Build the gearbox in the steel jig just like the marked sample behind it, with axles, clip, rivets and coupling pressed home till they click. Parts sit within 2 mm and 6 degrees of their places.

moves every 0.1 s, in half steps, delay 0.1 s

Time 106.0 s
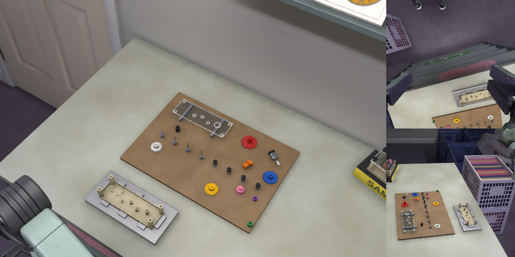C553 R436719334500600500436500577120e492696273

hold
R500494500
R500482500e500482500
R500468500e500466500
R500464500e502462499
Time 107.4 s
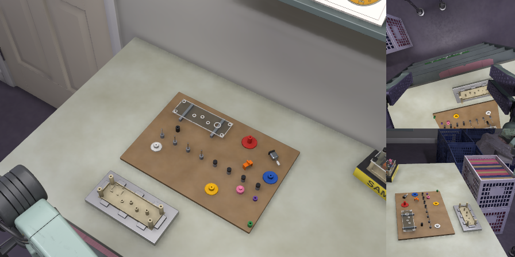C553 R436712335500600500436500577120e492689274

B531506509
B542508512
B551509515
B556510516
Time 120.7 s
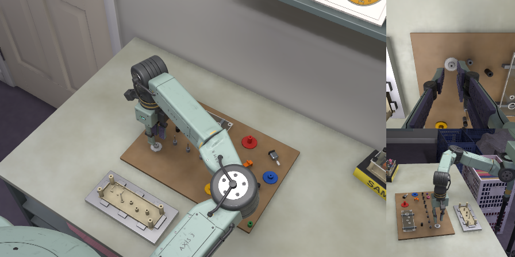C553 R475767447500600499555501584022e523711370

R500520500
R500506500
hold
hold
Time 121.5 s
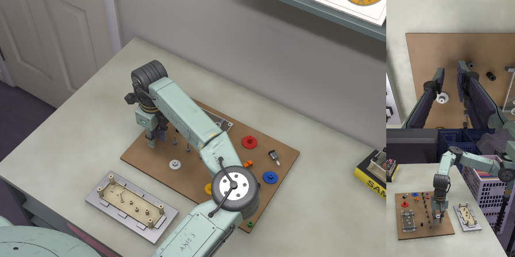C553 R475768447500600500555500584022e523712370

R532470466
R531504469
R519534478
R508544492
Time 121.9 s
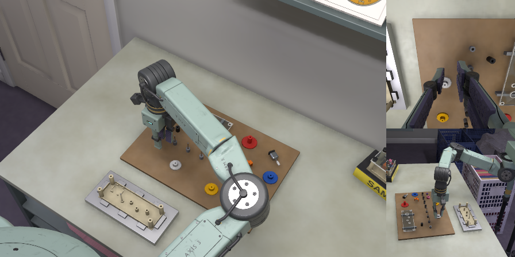C553 R480764441500600501555500584022e527709364

R501538498
R500520500
hold
R500500500
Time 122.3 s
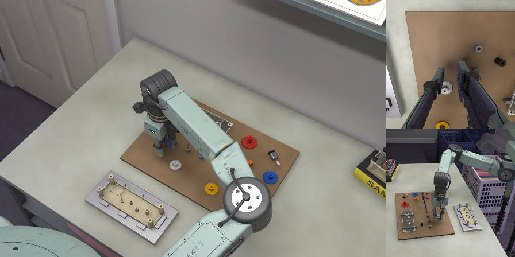C553 R481771440500600500555500584022e529712364

hold
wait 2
R500480500
R501460498
R511450487
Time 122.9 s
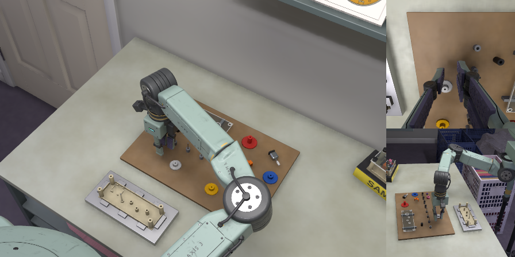C553 R481768440500600500555500584022e529712364

R526456474
R537480463
R538506456
R527530470
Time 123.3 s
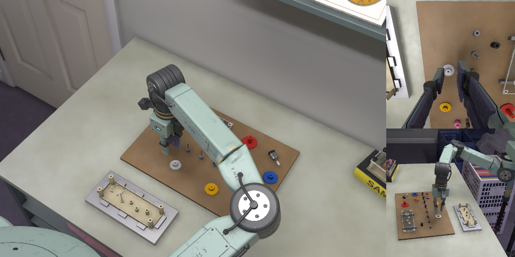C553 R487761434500600501555500584022e532708358

R511542489
R501542498
R500532500
R500518500
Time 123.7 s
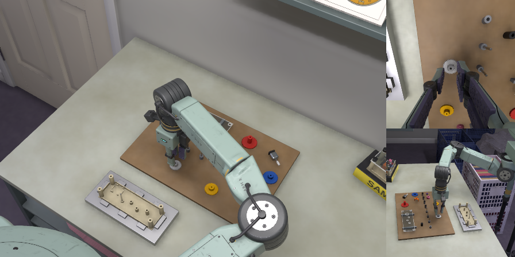C553 R489769431500600500555500584022e536711354

hold
hold
hold
R500508500
R500516500
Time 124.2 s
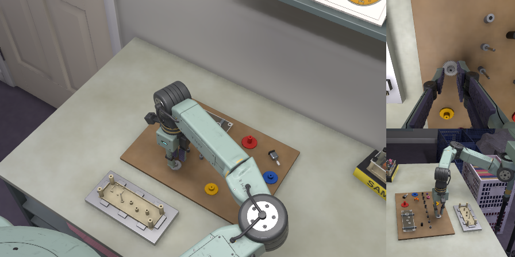C553 R489771431500600500555500584022e536712354

R500518500
R500516500
R500510500
hold
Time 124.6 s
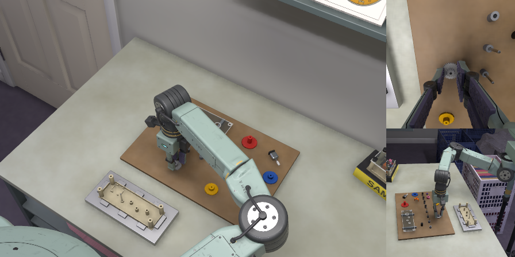C553 R489775431500600500555500584022e536714354

hold
hold
hold
R500500500500500500478
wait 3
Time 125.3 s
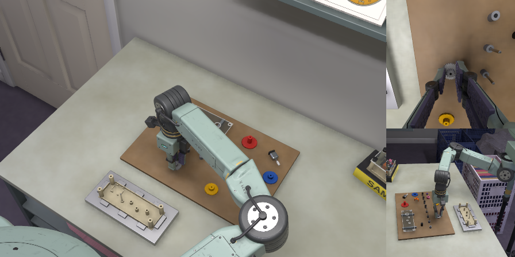C553 R489775431500600500555500584011e536714354

hold
hold
hold
hold
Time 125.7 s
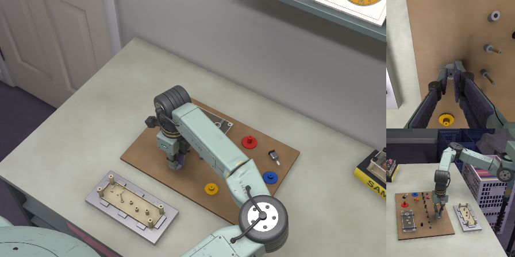C553 R489775431500600500555500584010e536714354

R500490500
R500470500
R499446498
R497428497
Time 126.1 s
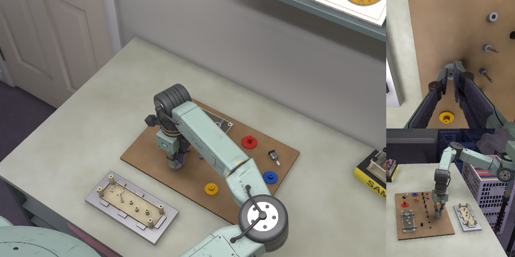C553 R489772431500600500555500584010e536713354

R482426486
R459438466
R439458446
R426478435
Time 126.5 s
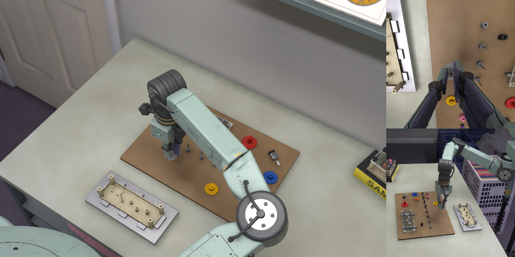C553 R485758428500600501555500584010e534705352

R424492434
R424500434e496492501
R429504439
R434508443e493500512
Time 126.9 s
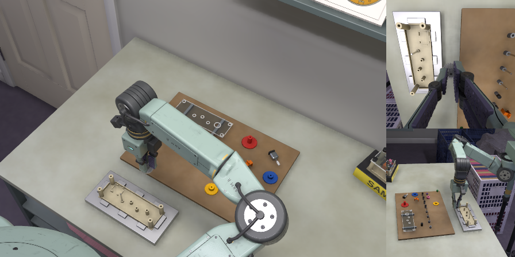C553 R469754414501600501555499584010e534701351

R445512453e494520522
R454520461e498530523
R468526474e499524517
R481528484
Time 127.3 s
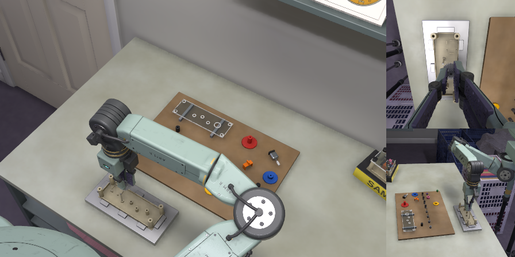C553 R457757404500600500555499584010e533703354

R492524492
hold
hold
R500500500
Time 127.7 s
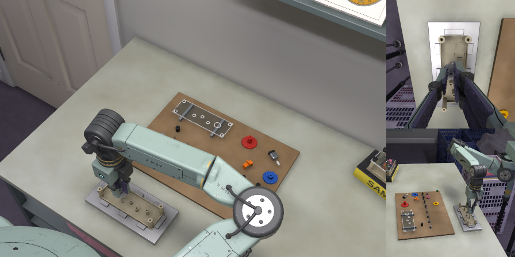C553 R455761402500600500555500584010e533705355

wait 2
R501502502
R502504501498500501500
R502510499
R500512500
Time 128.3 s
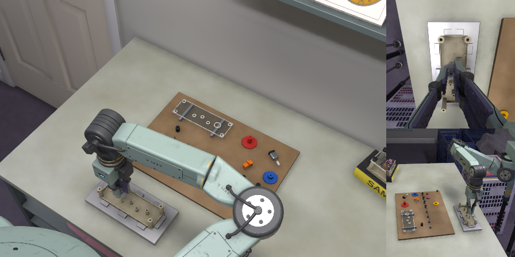C553 R455762402500600500555500584010e533706356

R500510500
hold
hold
hold
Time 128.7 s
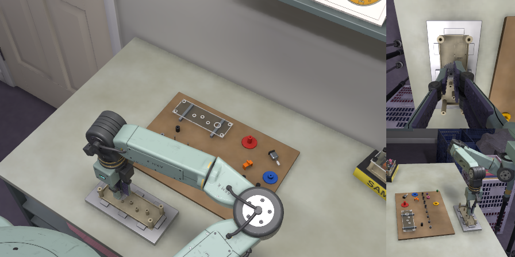C553 R455764402500600499555501584010e533707356

R500514500
R500528500
R500534500
R500530500
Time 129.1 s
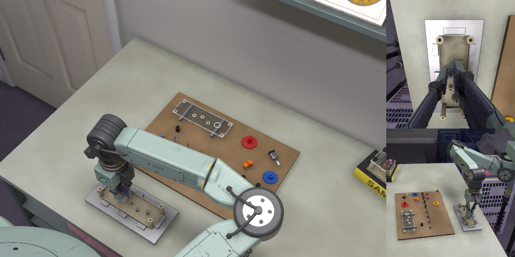C553 R455768402500600499555501584010e533708356

R500518500
hold
hold
hold
R500500500500500500510
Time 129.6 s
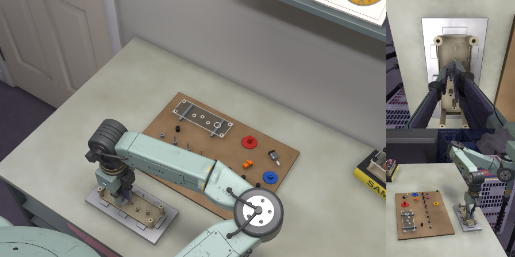C553 R455771402500600499555501584010e533710356

R500500500500500500506
hold
hold
R500488500
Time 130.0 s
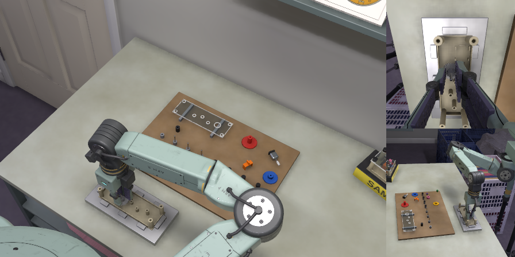C553 R455771402500600499555501584016e533710356

R500468500
R504448507500500500505
R512436522
R524446543
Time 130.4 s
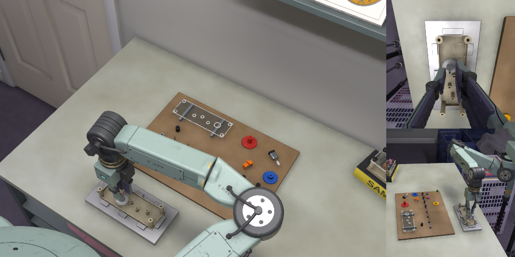C553 R456763403500600500555501584019e533707356

R540466570500500500500
R551484586
R554496591
R553500593
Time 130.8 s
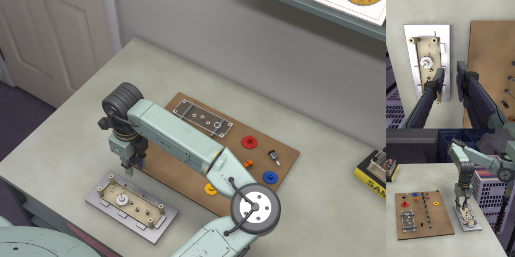C553 R465756418499600499555501584021e531705357

R553502593
R552502591
R555502593
R552502591
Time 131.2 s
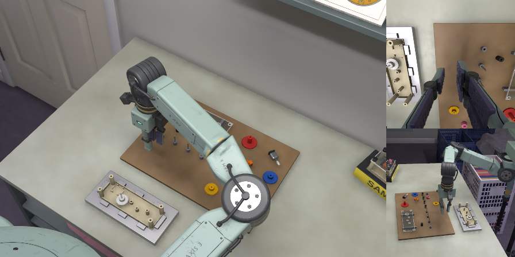C553 R477756440499600499555502584021e526708365

R552504591503500497500
R548512584
R544524575
R531536554
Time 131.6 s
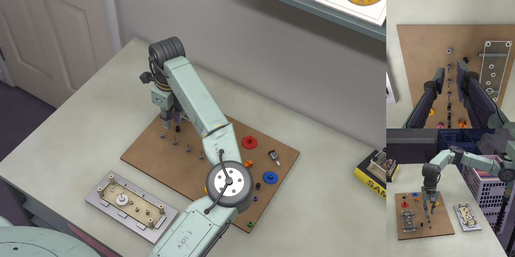C553 R487758456499600499555501584021e520710372

R517548533
R506548515
R502544506
R500530500
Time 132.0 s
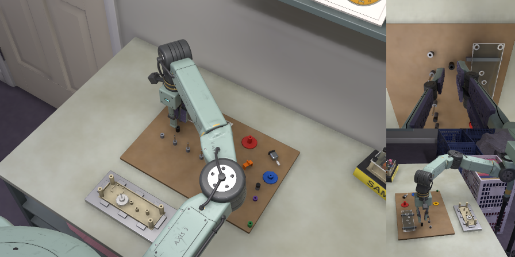C553 R490767462500600499555501584021e517715376

hold
R500502500
hold
hold
R500508500
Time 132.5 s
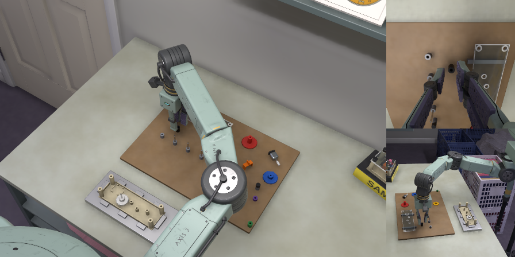C553 R490770462500600500555500584021e518717376

R500516500
R501522502
R501520502
hold
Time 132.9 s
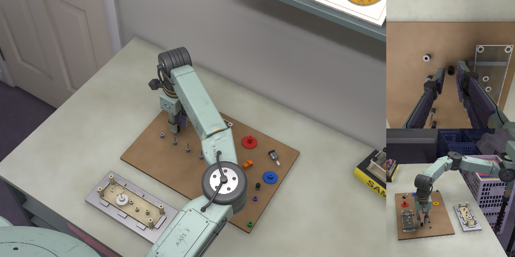C553 R490772462500600500555500584021e518718376

hold
R500500500
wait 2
R500500500500500500479
hold
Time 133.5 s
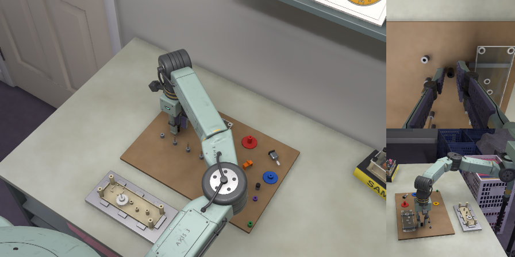C553 R490774462500600500555500584021e518719376

hold
hold
hold
hold
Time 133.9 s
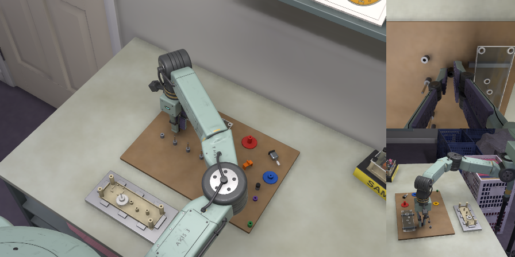C553 R490774462500600500555500584010e518719376

hold
hold
R500488500
R500468500
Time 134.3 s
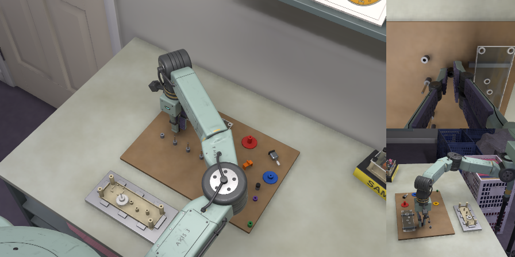C553 R490774462500600500555500584009e518719376

R499444498
R497426497
R488424478
R469440448
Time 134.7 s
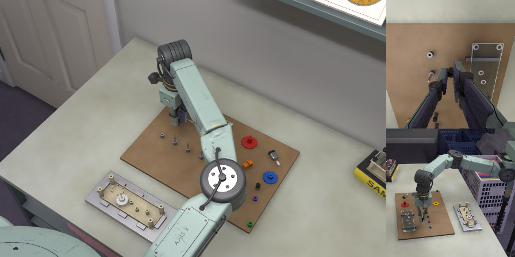C553 R490763462500600500555500584009e517714376

R456460425
R451480414
R448494411
R446500409e532498464
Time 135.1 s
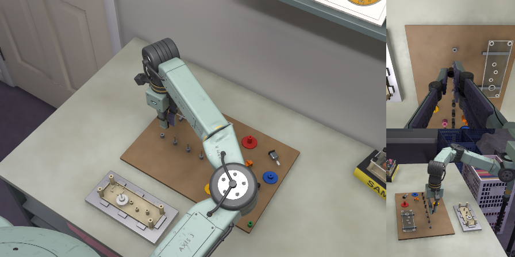C553 R482754448501600501555499584009e523707368

R445500407
R447502407
R448502409
R446502411
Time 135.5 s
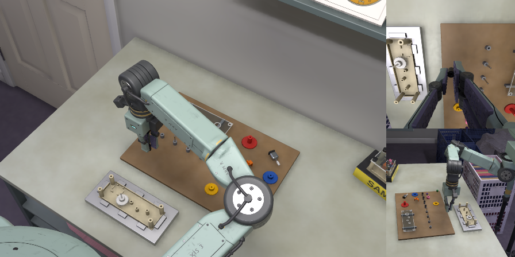C553 R471754428501600501555499584009e529706361

R449502414
R456506423
R461512434
R469520446
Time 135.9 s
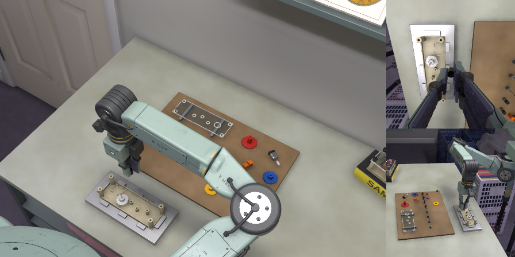C553 R460754410501600501555499584009e531703356

R477526461
R488530478
R493524491
hold
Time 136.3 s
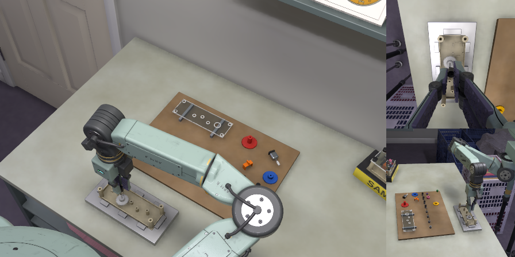C553 R455759402501600500555500584009e532704355

hold
R500500500
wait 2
R502502499501500502500
R502504499
